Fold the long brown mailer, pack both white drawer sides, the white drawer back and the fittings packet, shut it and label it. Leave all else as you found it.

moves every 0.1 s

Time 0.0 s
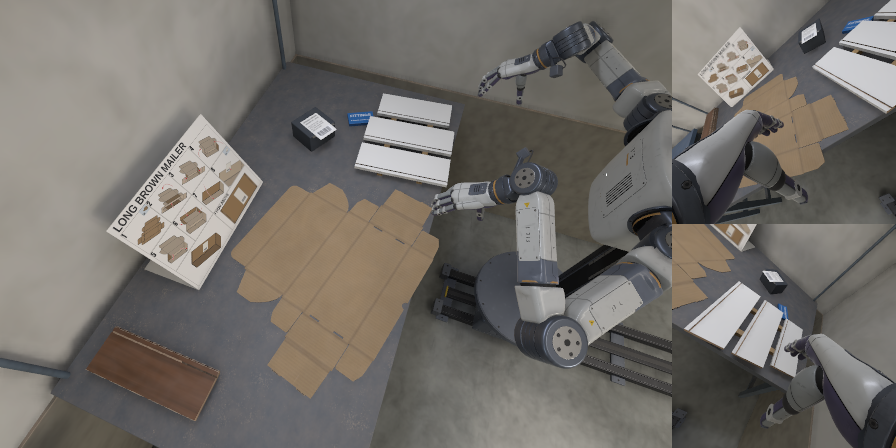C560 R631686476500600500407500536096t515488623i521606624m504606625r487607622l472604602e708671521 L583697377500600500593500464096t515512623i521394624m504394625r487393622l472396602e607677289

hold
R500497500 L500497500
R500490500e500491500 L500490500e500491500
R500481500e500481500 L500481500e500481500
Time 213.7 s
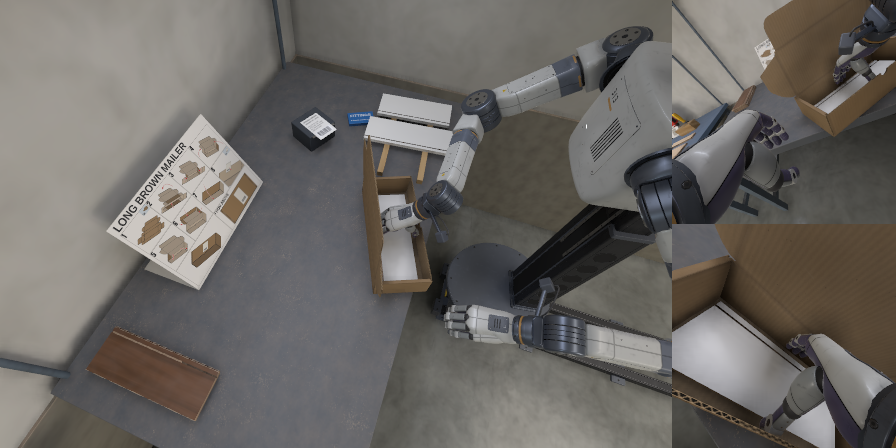C560 R546734379499600506400499495096t515483620i521612620m503612622r487613619l472606601e609680452 L579715310478595522595526481045t515483624i521423625m504423625r487422622l473420609e693682279

R503444509e483470519
R509453520t500499500m500503499e492480527
R515466533t500498499r500503498l500504497e500489538
R517478545t500495498i500504498m500503498r500505496l501505496e507494547
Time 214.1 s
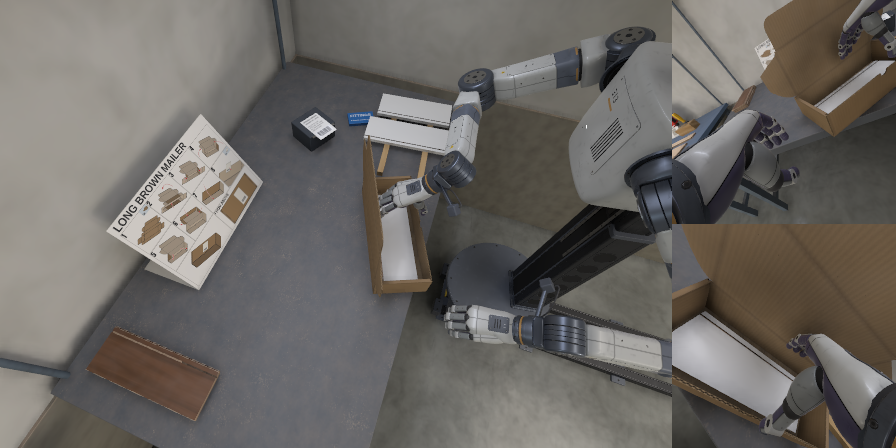C560 R551716389499600506400499495096t515482619i521612620m503615621r487614618l472607601e605671464 L580715310478595523595526481045t515483624i521423625m504423625r487422622l473420609e693682279

R517487552m501502498e513496551
R516494552500497499500e518496553
R514498550500492499500e522494554
R511499547500486498500
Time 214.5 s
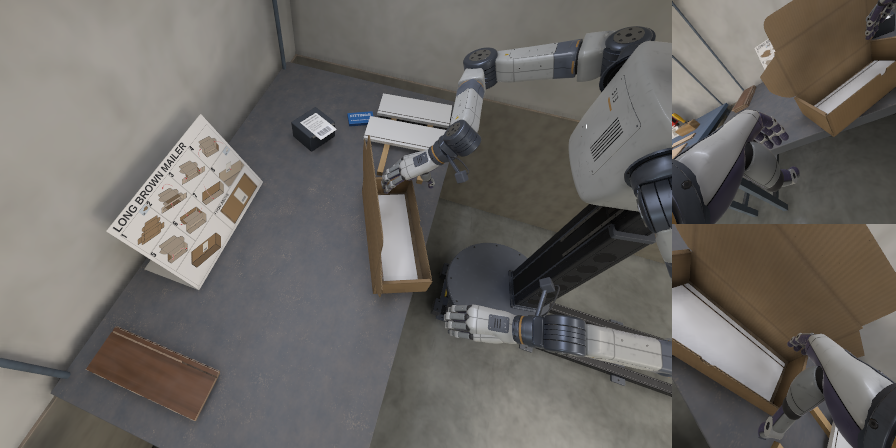C560 R557714410499600506401499487096t515478618i521616618m504617619r487618615l474608600e612669486 L580715310478595522595526481045t515483624i521423625m504423625r487422622l473420609e693682279

R509499546500483499500
R508499545499481499500
R508500545499480499500
R508500545499480499500
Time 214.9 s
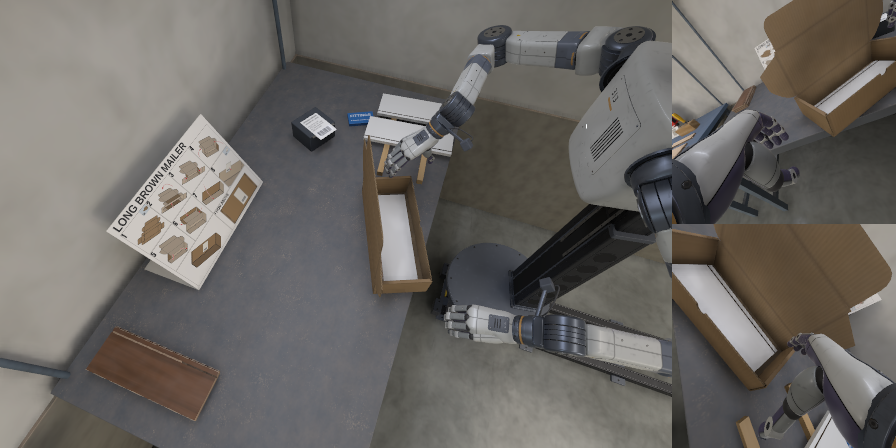C560 R560713429498600505408500461096t515478618i521616618m504617619r487618615l474608600e625664506 L580715310478595522595526481045t515483624i521423625m504423625r487422622l473420609e693682279

R508501544499481499500e532479537
R508500544499481499500
R508500545499481499500
R508500545499480499500
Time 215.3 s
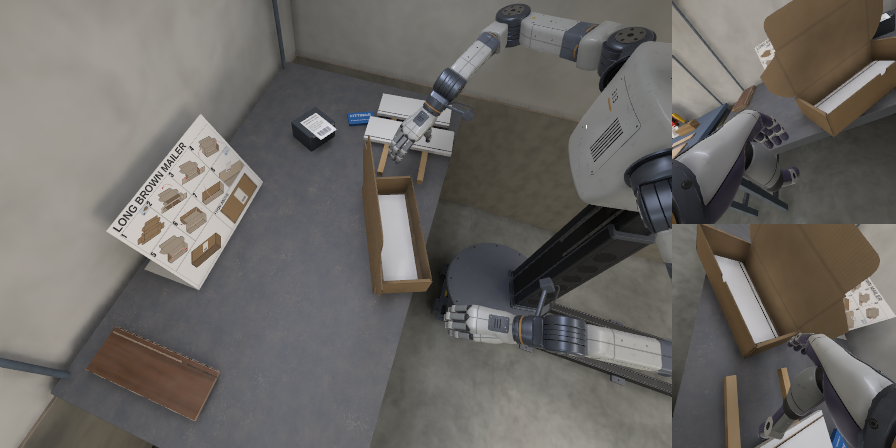C560 R564713447498600503422501437096t515478618i521616618m504617619r487618615l474608600e638656519 L580715310478595522595526481045t515483624i521423625m504423625r487422622l473420609e693682279

R508501545499480498500
R508501545499480499500
R508500545499480499500
R508501544499480499500
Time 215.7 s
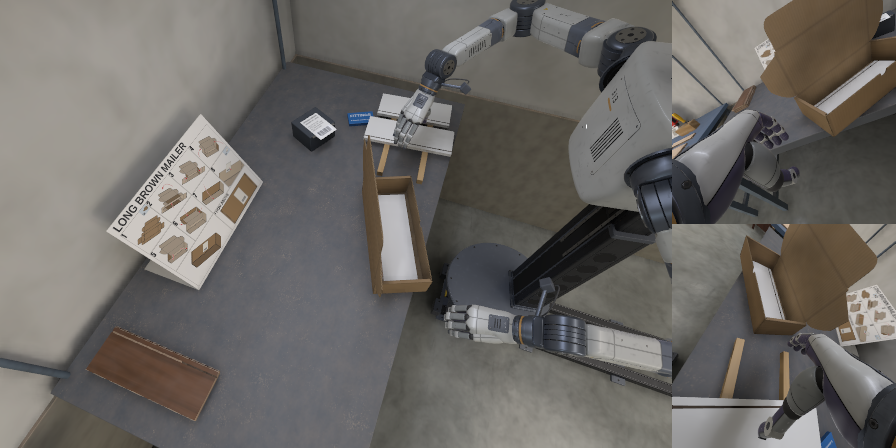C560 R567714466499600502443501418096t515478618i521616618m504617619r487618615l474608600e648651526 L580715310478595522595526481045t515483624i521423625m504423625r487422622l473420609e693682279

R508501544499480499500
R508507542499480499500
R507515537499480499500
R505529528500484499500e495508496
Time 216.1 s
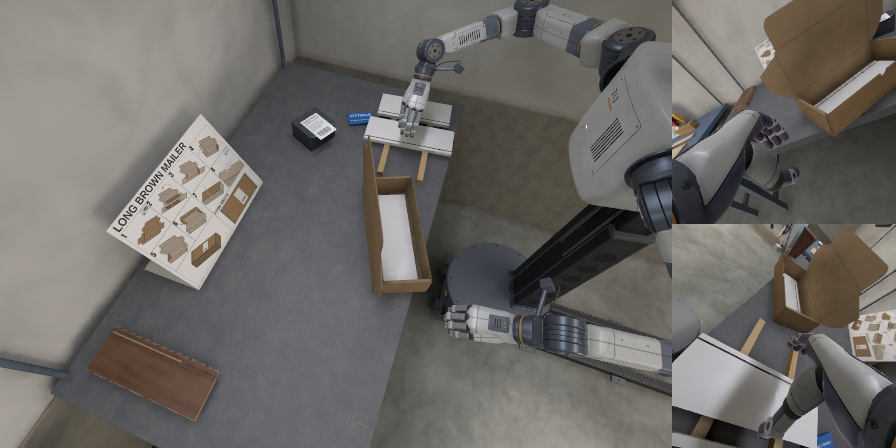C560 R571718482500600499468499405096t515478618i521616618m504617619r487618615l474608600e652653527 L580715310478595522595526481045t515483624i521423625m504423625r487422622l473420609e693682279

R502543515500490500500
R501541505
R501522501
R500504500501500500500
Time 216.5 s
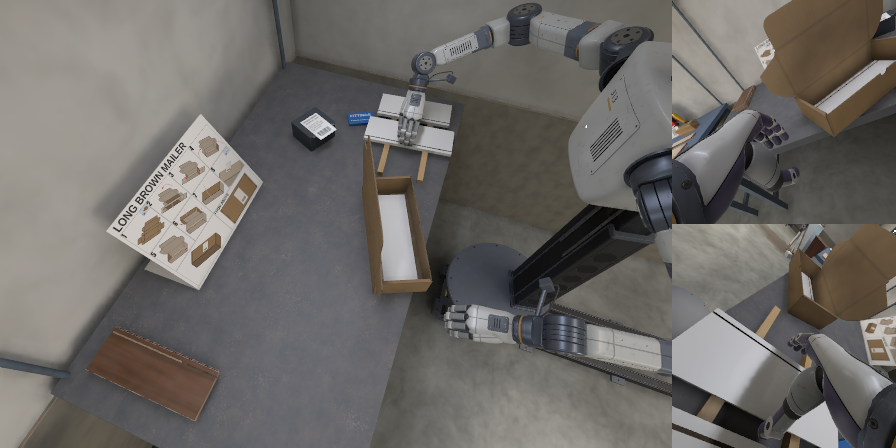C560 R571731485500600499474499404096t515478618i521616618m504617619r487618615l474608600e650658524 L579715310479595522595526481045t515483624i521423625m504423625r487422622l473420609e693682279

hold
hold
hold
hold
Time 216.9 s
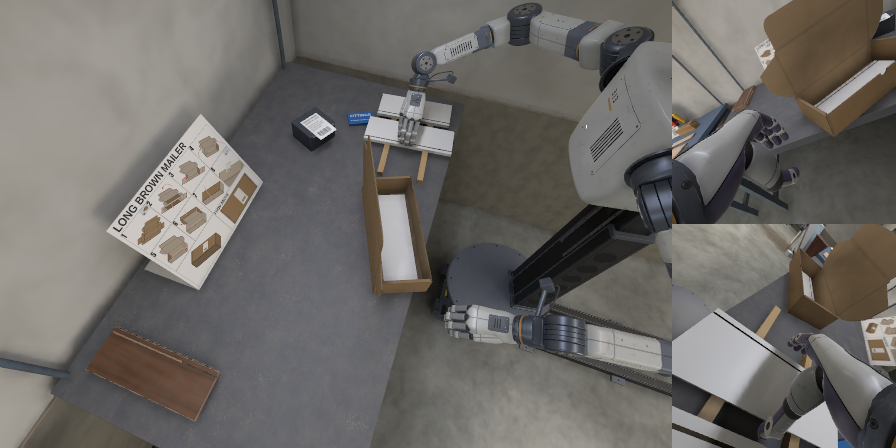C560 R571730485500600500474500403096t515478618i521616618m504617619r487618615l474608600e649658524 L579715310478595522595526481045t515483624i521423625m504423625r487422622l473420609e693682279

R499500500
R499500500
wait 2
R501506500t498498499i500501499m500501499r500501500l498508494
R502512500
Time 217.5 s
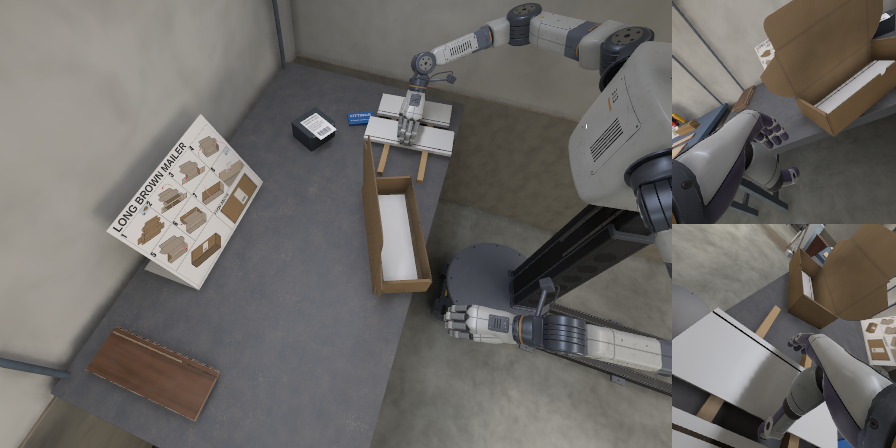C560 R571731485500600500474500403096t515478618i521616618m504617619r487618615l473609599e649658524 L580715310478595522595526481045t515483624i521423625m504423625r487422622l473420609e693682279

R502514500t498499499
R500513500t501500499
R500512499
R500512499
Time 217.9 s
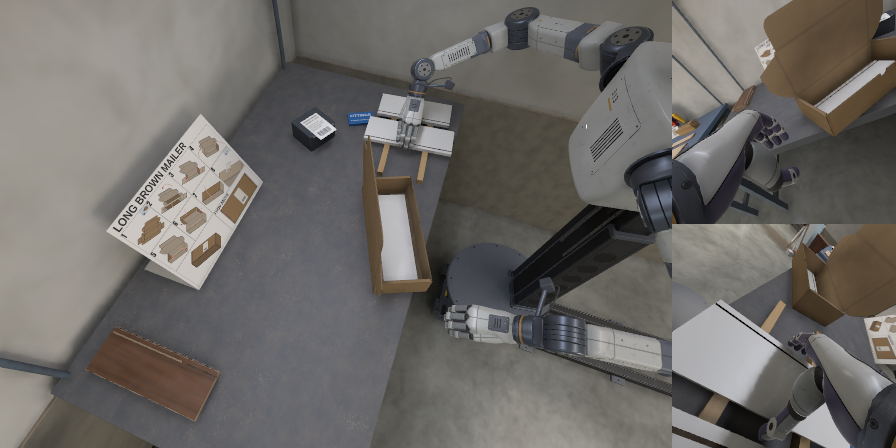C560 R571737485500600500474500403096t514477616i521617617m504618618r487619615l472615594e649661523 L580715310478595522595526481045t515483624i521423625m504423625r487422622l473420609e693682279

R500507500
hold
R500500500
Rt500508505i500490506m500490506r501493504l500490507
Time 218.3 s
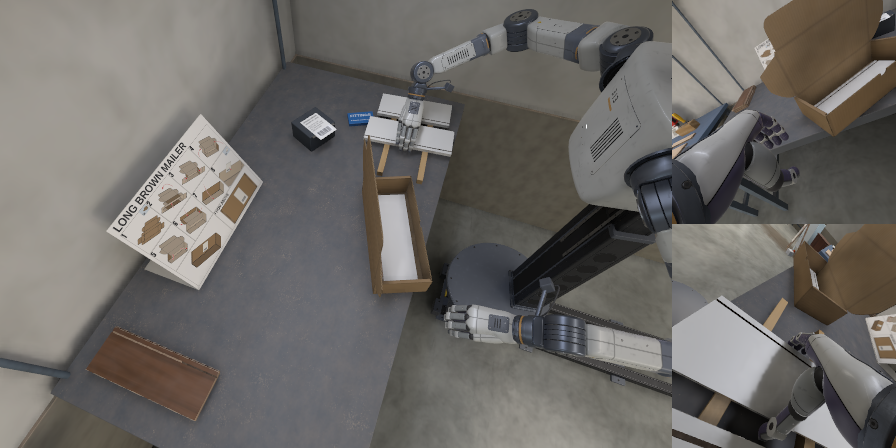C560 R571739485500600500474500403096t515477616i521617617m504618618r487619615l472615594e648662523 L580715310478595522595526481045t515483624i521423625m504423625r487422622l473420609e693682279

Rt500506503i500499500m500499500r501494503l500495504
Rt500512505i500495502m500497501r500494503l500496503
Rt500496498i500501500m500496503r500495503l500497502
Ri500503499m500497503
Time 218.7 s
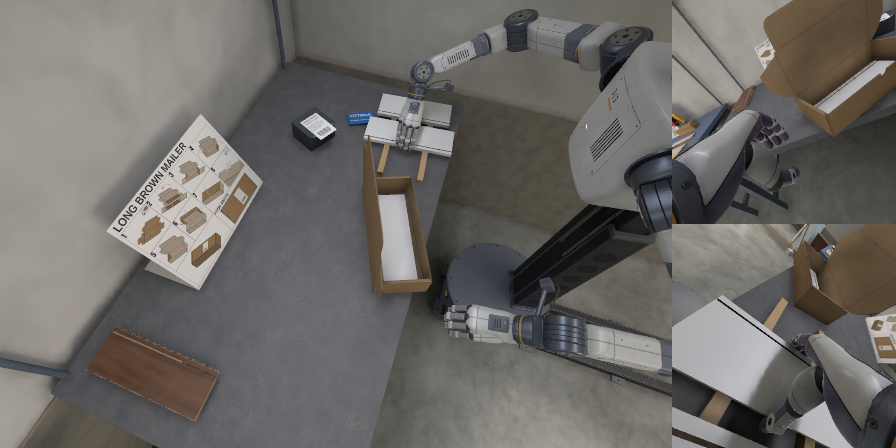C560 R571739485500600500474500403096t515481619i521614620m504612622r488611619l472608600e648662523 L580715310478595522595526481045t515483624i521423625m504423625r487422622l473420609e693682279

Rm500496503r500501500
Rt500505502i500496502m500499500r500498501l500498501
Rt501519506i500488505m500495501r500496501l500500501
Rt501531507i499482506m500492501r500494502l500499501
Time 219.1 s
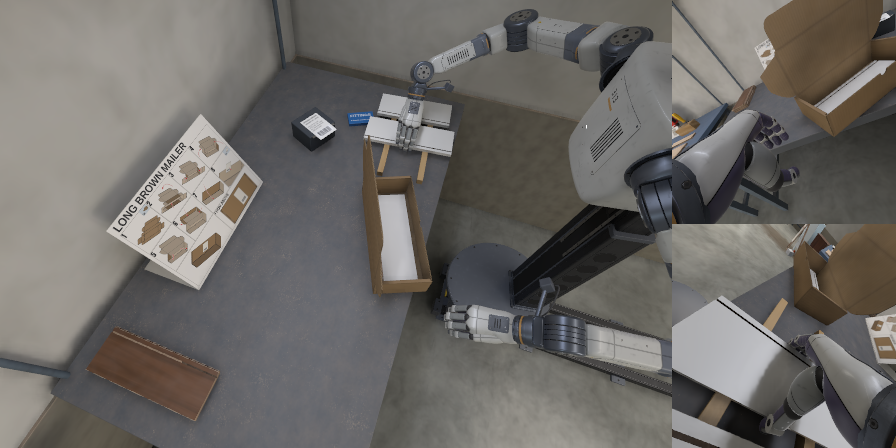C560 R571739485500600500474500403096t515484620i521611621m504610623r488610620l472606601e648662523 L580715310478595522595526481045t515483624i521423625m504423625r487422622l473420609e693682279

Rt501529505i499483504m500491501r500494502
R500498500t501530505i499482505m500488502r500494502l500497502
R500495500r500493502
R500488500
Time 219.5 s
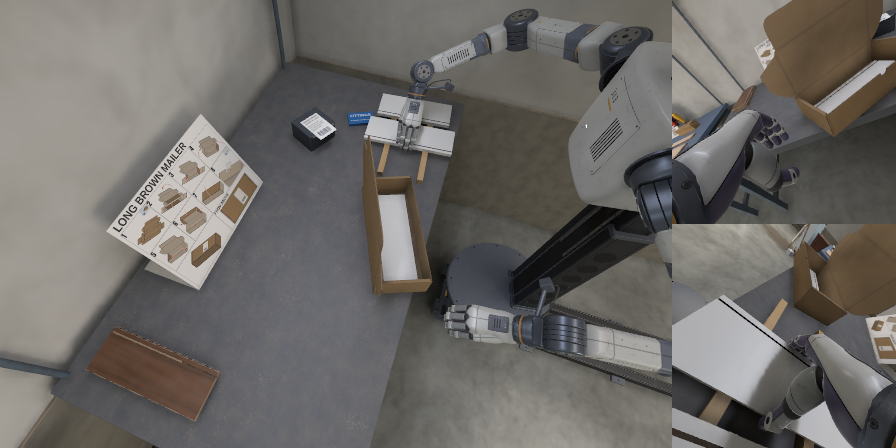C560 R571738485501600500474500403096t516485621i520611621m504610623r487609620l472603603e649661523 L579715310479595522595526481045t515483624i521423625m504423625r487422622l473420609e693682279

R500481500t498529504i500482505m500489502
R500482500t497527504i500483505
R500489500t497525504m500489502
Rt496523503i501484505m501489502r501494502
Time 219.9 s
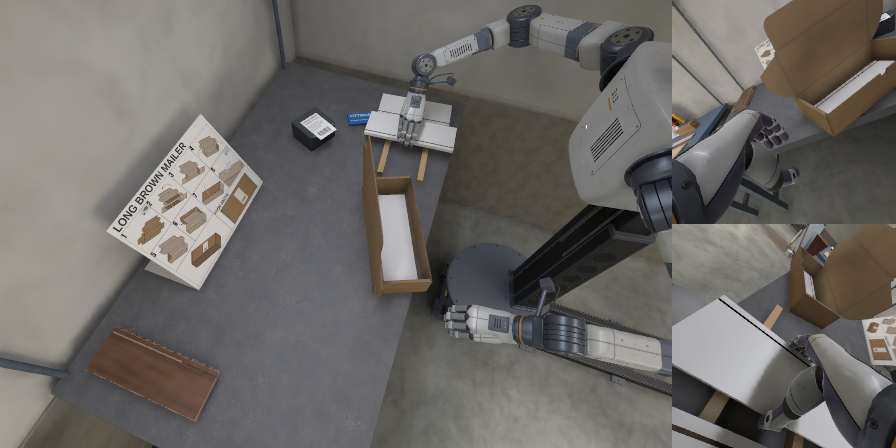C560 R571732485500600500474500403096t517485621i520612621m504610623r487610620l472603603e650659524 L580715310478595522595526481045t515483624i521423625m504423625r487422622l473420609e693682279

Rt496521503i501484505m501490502
Rt495519503i501486505
R500488499500502500500t495515502i500487504m500490501e502492503
R500469498500504501500t495514502e507483508
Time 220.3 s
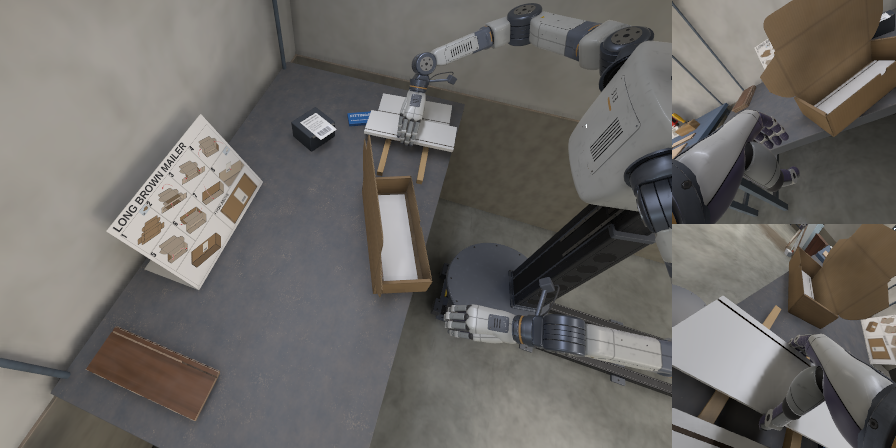C560 R571729485500600500472500404096t516485622i521613620m504611623r488611620l472603603e650658524 L579715310479595522595526481045t515483624i521423625m504423625r487422622l473420609e693682279

R499458492499508501500t495512501i500488504m500491501
R497463480499514501500t495511501
R495475468499518501500i500487505
R493486461499519501500t496512502
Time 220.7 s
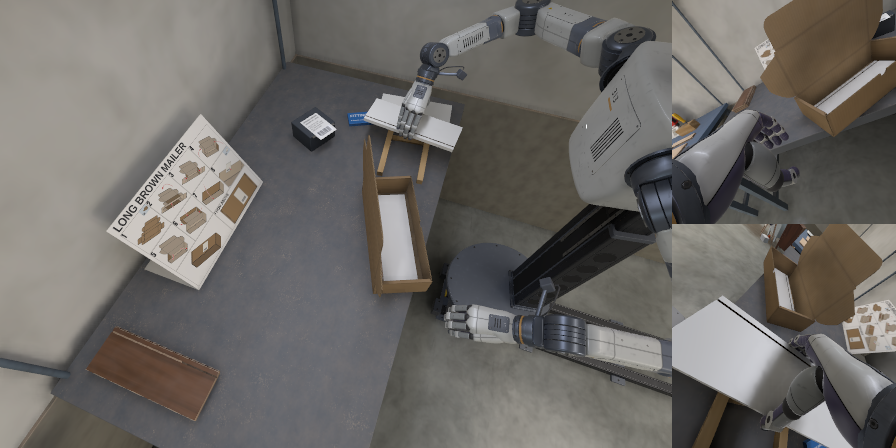C560 R570716475499600499453499412096t515485621i521613621m504611623r488611620l472603603e653652527 L580715310478595522595526481045t515483624i521423625m504423625r487422622l473420609e693682279

R492494458499518501500t496514502i500486505m500490502r501492502
R492497456499518501500e486498495
R493497456499519501500
R493496455498519501500t497514502i500487504m500492501r500494502
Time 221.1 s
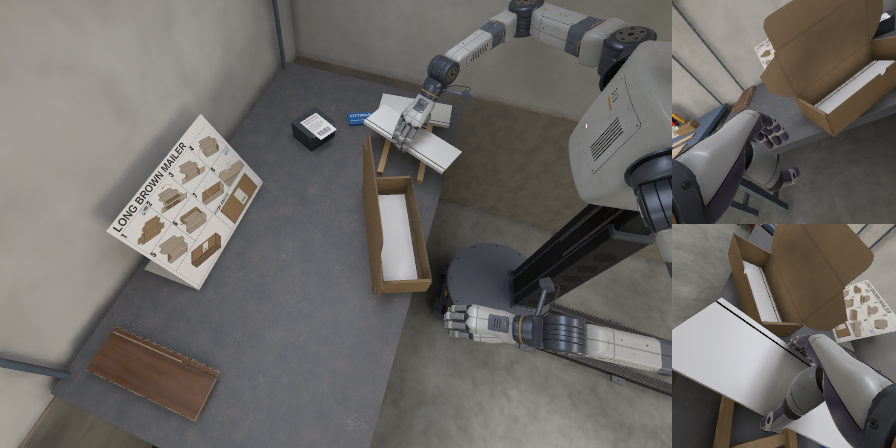C560 R566715457497600499431497427096t514485621i521612621m504610624r488610620l472603603e648651525 L579715310479595522595526481045t515483624i521423625m504423625r487422622l473420609e693682279

R493497456498519501500
R493498456499519502500t497512502
R492497456499519502500
R492497456499519501500t497514503m500491502r501492502
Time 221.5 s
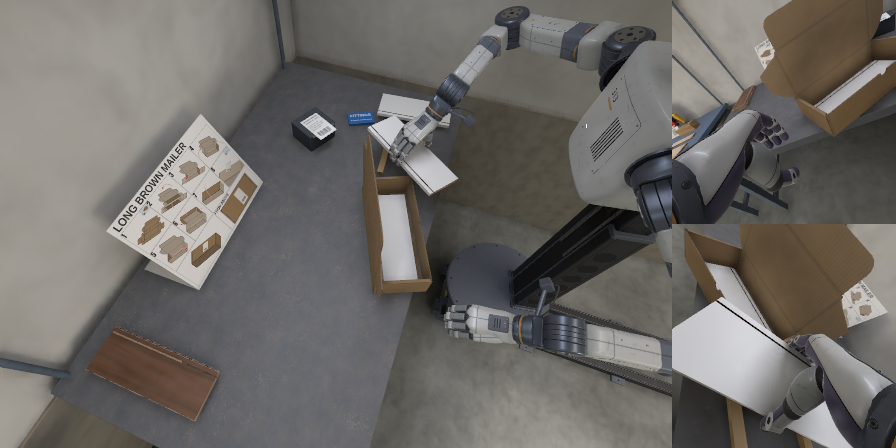C560 R563714439495600498415495448096t514485621i521612621m504610623r488610620l472603603e638657519 L579715310479595522595526481045t515483624i521423625m504423625r487422622l473420609e693682279

R492497457499519501500t498516503i500486504
R492498456499519502500e469521467
R491498456499519502500
R490497457500519502500
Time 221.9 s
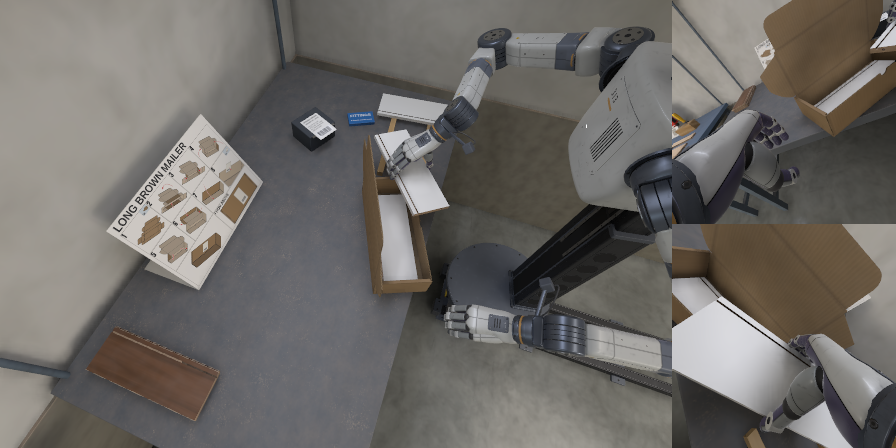C560 R559714421493600498404492473096t514484621i521611621m504610624r488610620l472603603e626666506 L579715310479595522595526481045t515483624i521423625m504423625r487422622l473420609e693682279

R488498456500518501500
R487499455499516501500
R484499454499511501500e473508449
R483499452500505501500t498515503i499488504r500494502e475502450
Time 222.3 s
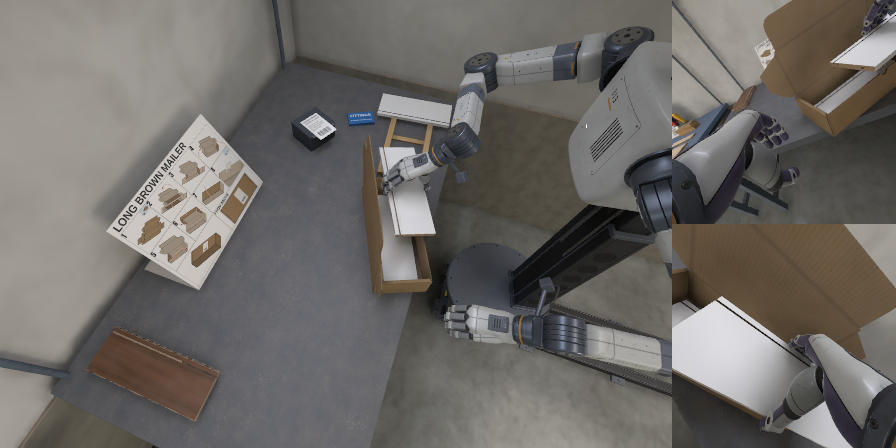C560 R553713402491600499401491493096t514484621i521611621m504610624r488610620l472603603e614673485 L579715310479595522595526481045t515483624i521423625m504423625r487422622l473420609e693682279

R482502451e478500450
R483508451e483502450
R485518458500500500500e491506456
R489532469e499511465
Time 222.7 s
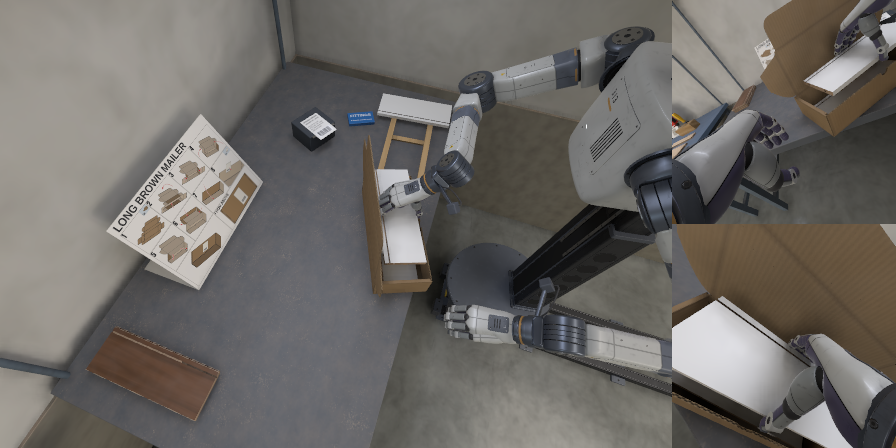C560 R546719383492600499401492493096t514484621i521611621m504610624r488610621l472603603e607674465 L579715310479595522595526481045t515483624i521423625m504423625r487422622l473420609e693682279

R494538483500500499500e504513478
R499533494500500498500t498514503i500488504m501492501r500493502e505511489
R500525500500500497500
R501524501500499496500
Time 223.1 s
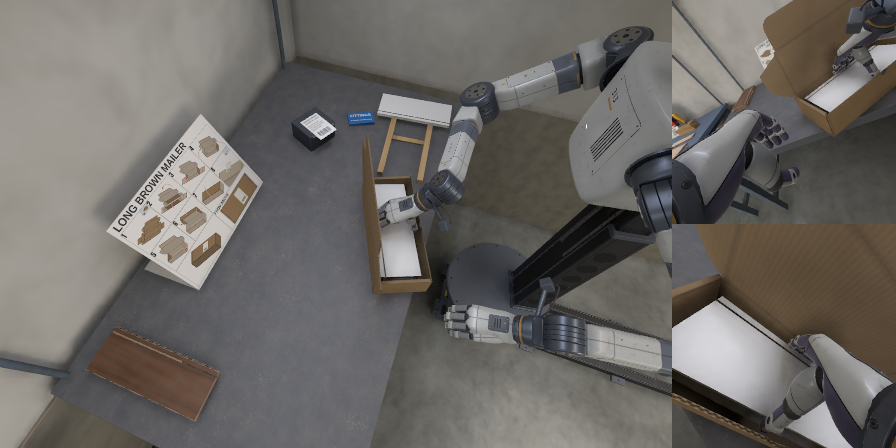C560 R545732381495600500400495494096t515484621i521611621m504610624r487610621l472603603e608678458 L580715310478595522595526481045t515483624i521423625m504423625r487422622l473420609e693682279

R501520500500499496500t498513502
R500513500
R500508500500500498500
R500507500
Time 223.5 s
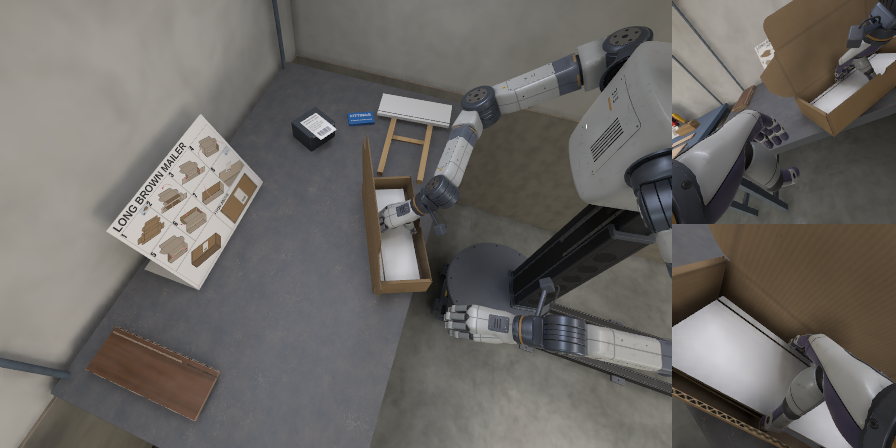C560 R545738381499600500400499493096t516485621i521612621m504610624r487610621l472603603e610680457 L580715310478595522595526481045t515483624i521423625m504423625r487422622l473420609e693682279

R499505500500500499500
Rt496512502
hold
Rt495514502i500487504r501493502
hold
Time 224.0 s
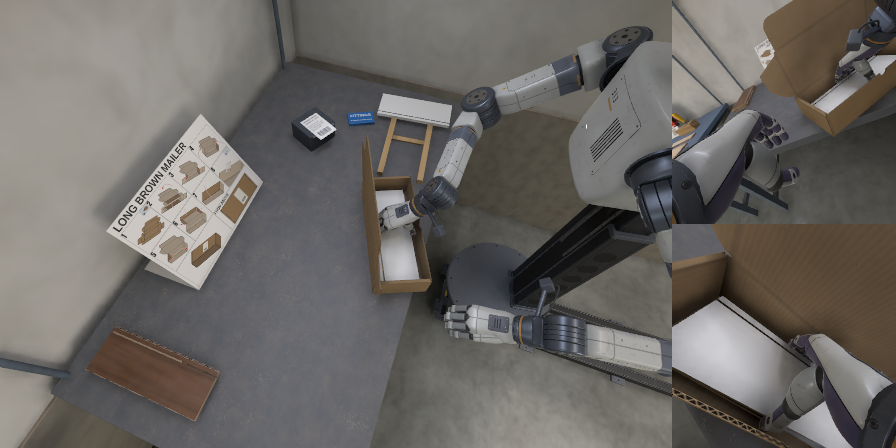C560 R545739381499600500400499493096t515485621i521611621m505610624r488610621l472603603e610681456 L579715310478595522595526481045t515483624i521423625m504423625r487422622l473420609e693682279

R500500500t498507502i500494503m500496501r500496501
Rt501500500i499500500m499500500r499500500
Rt501498499i500502499m500502499r500502499l500502498
Rt500498498i500502498m500503498r500502499l500503498
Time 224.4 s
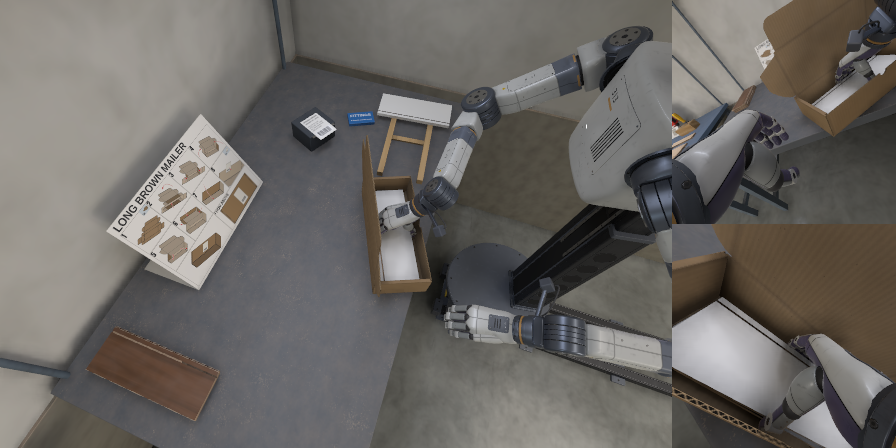C560 R545739380499600500400499493096t516483620i521613621m504610624r487611620l472603603e610681456 L580715310478595522595526481045t515483624i521423625m504423625r487422622l473420609e693682279

Rt500499499r500502499
Ri500500499
hold
hold
R500477500m500504499
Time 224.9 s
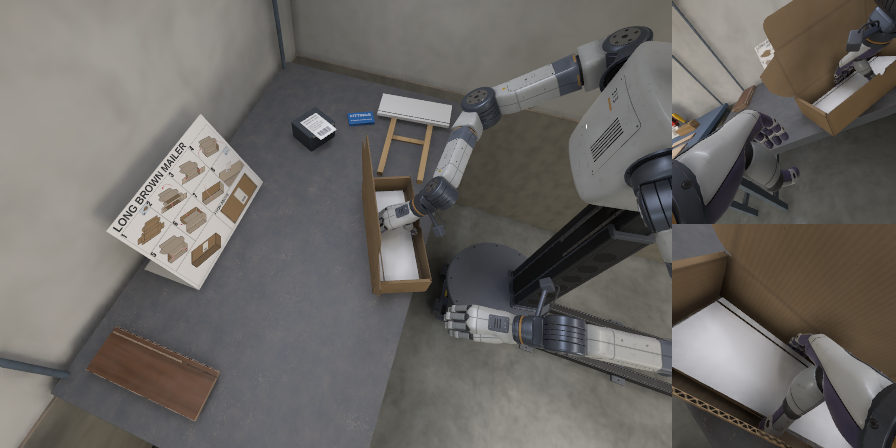C560 R545739381500600500400499493096t515482619i521613619m504610623r487612619l472606601e610681456 L580715310478595522595526481045t515483624i521423625m504423625r487422622l473420609e693682279

R500455502e489482509
R504446510e489478518
R511453520m500503499e494483526
R518467533500500499500m500502498r500503498l500503498e502490537
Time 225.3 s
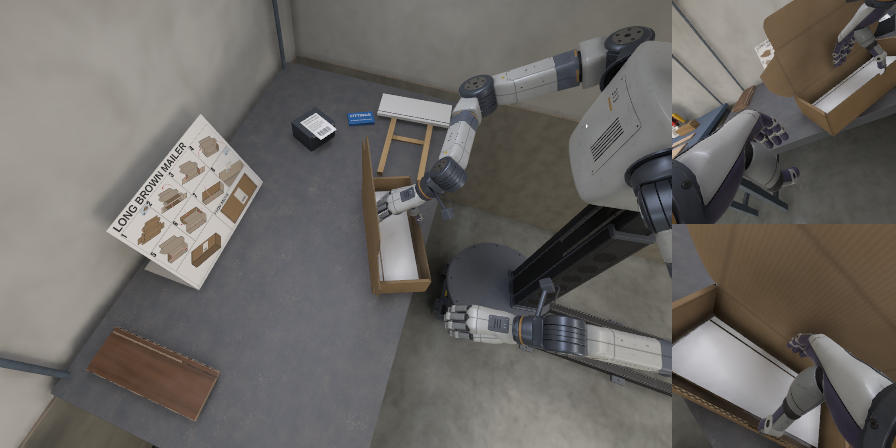C560 R547720384499600500400499493096t515482619i521613619m504614622r487613619l472606601e607674463 L579715310478595522595526481045t515483624i521423625m504423625r487422622l473420609e693682279

R523479543t500496499i500503499m500503497r500506496l500507495e509495546
R524489549t499496498r500505496l500507495e516497550
R523494551501499499500r500502498l500505496e521498550
R521498553501494499500t500498499e526494554
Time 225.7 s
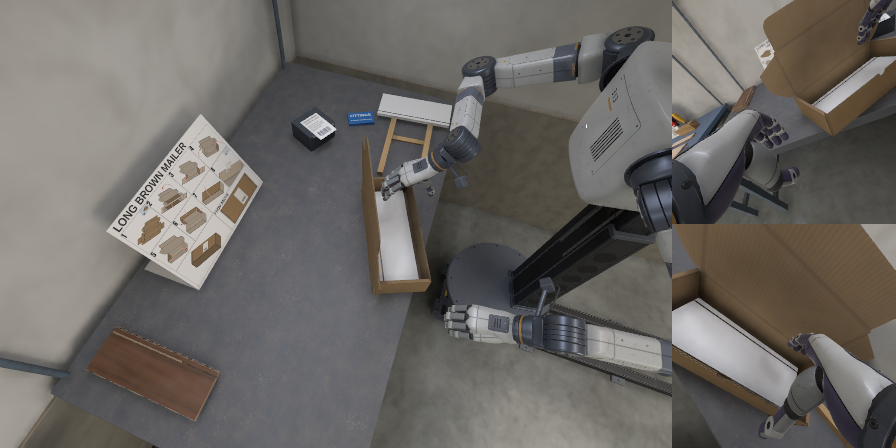C560 R556714403499600500400499493096t515478618i521616618m504617619r487618615l472613596e613672483 L579715310478595522595526481045t515483624i521423625m504423625r487422622l473420609e693682279

R519500553500489499500e531490557
R518500554500485499500e536486557
R517500554500484499500e539483553
R515500554500483499500e542480550
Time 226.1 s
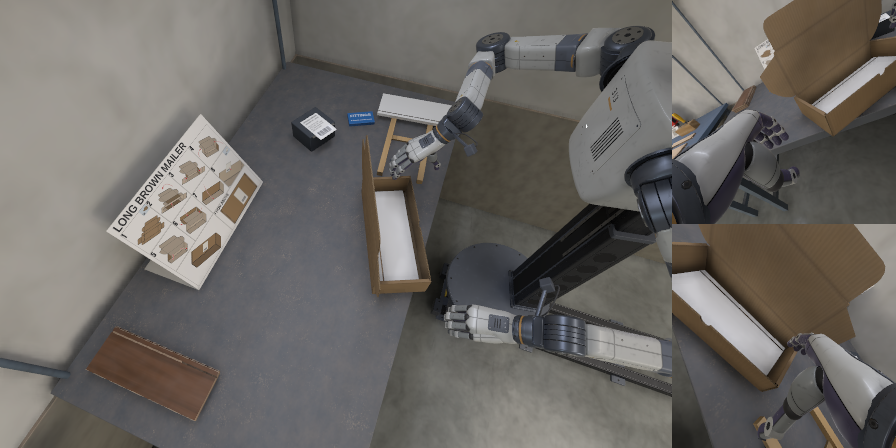C560 R564713425500600500404500474096t515477618i521616618m504617619r487617615l472612597e627667506 L579715310478595522595526481045t515483624i521423625m504423625r487422622l473420609e693682279

R513500554500483500500e543477544
R511500554500483500500e542475538
R510500554500483499500
R509501556500483499500
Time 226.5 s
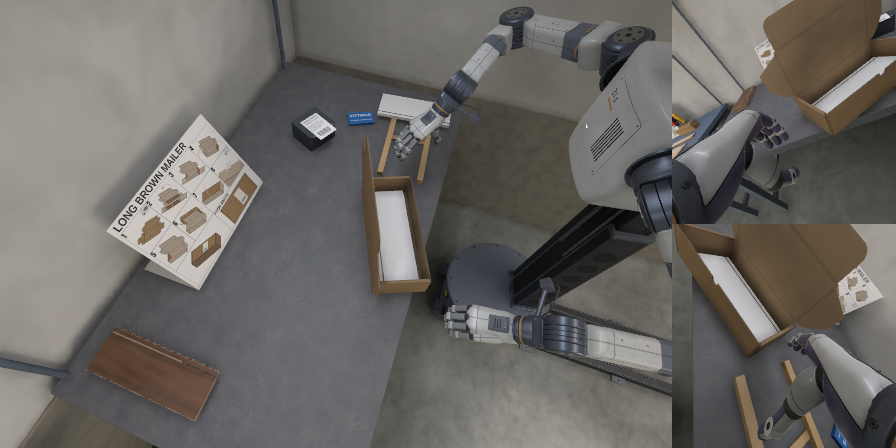C560 R569713448500600500413500451096t515477618i521616618m504617619r487617615l472612597e644657522 L580715310478595522595526481045t515483624i521423625m504423625r487422622l473420609e693682279

R508500556500483500500
R508500556500483500500
R508500556500483500500
R508500556500482500500
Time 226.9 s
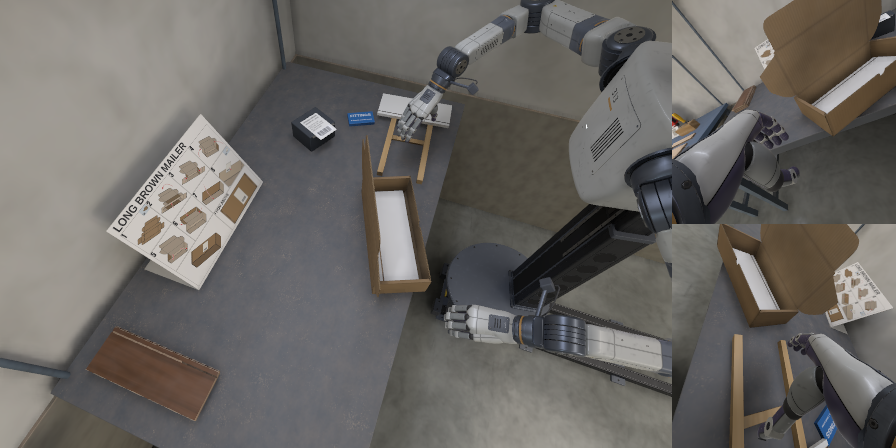C560 R573713471500600500427500431096t515477618i521616618m504617619r487617615l472612597e658650529 L580715310478595522595526481045t515483624i521423625m504423625r487422622l473420609e693682279

R508501555500482499500
R508501554500482499500
R508500554500483500500
R508500554500483500500
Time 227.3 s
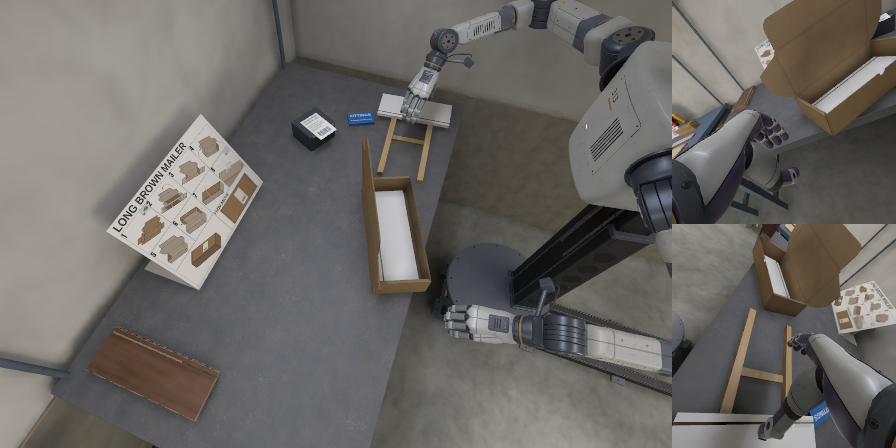C560 R576713494500600500447500415096t515477618i521616618m504617619r487617615l472612597e664648531 L580715310478595522595526481045t515483624i521423625m504423625r487422622l473420609e693682279

R508502554500482500500e496500499
R507511551500482500500e489503497
R506522545500484500500
R504538528501489499500
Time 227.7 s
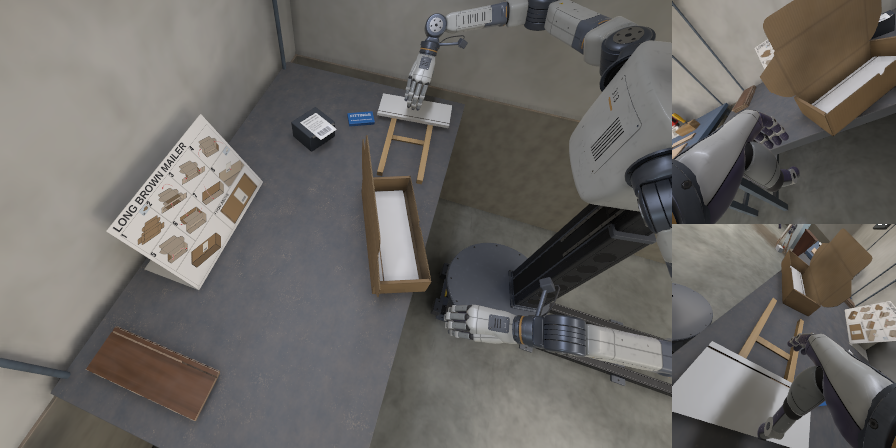C560 R579718515500600499469499405096t515477618i521616618m504617619r487617615l472612597e661650530 L580715310478595522595526481045t515483624i521423625m504423625r487422622l473420609e693682279

R501545512501494499500
R500533502
hold
hold
